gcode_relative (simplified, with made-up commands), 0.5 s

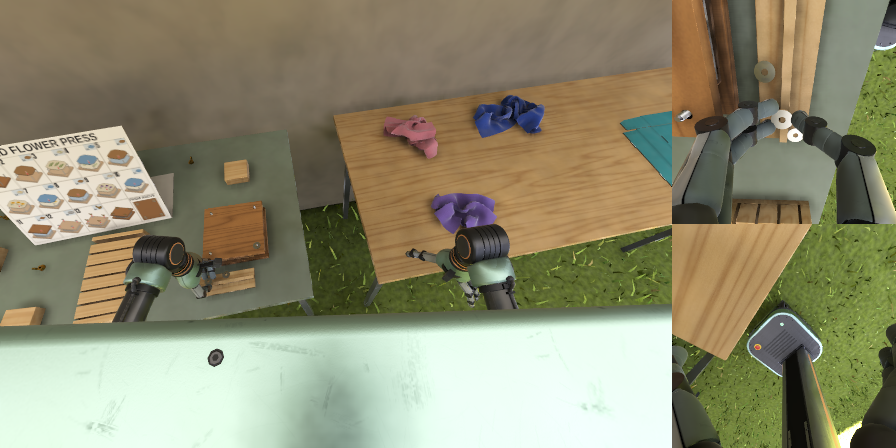R 300 -284 95, 0 -1 -100, -67 -74 1, 126, tips 0 -98 130, 12 96 133, -12 96 132. L 324 356 43, 0 0 -100, -99 -15 0, 13, tips 0 16 144, 12 -13 145, -12 -16 146. Base. Camera 114 -2 803, 45 -1 -89, -3 -100 0

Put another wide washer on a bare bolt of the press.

T1 G91 G1 X-0.3 Y0.5 Z0.3
T2 G91 G1 X70.3 Y-28.1 Z66.2 A0.1 B0.2 C2.2 S0.0
